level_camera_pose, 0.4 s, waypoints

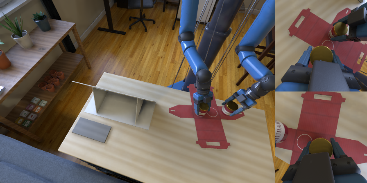R 374 812 417, 15 87 -46, -95 0 -30, 63. L 495 753 393, -50 85 -16, -30 0 95, 62. Base. Camera 847, -2 82 57, 100 2 0
R594703354515587454405500470063 L624688348450585484470500595062 B500500500

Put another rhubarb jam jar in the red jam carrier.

R594703354515587454405500470086 L624688348450585484470500595053
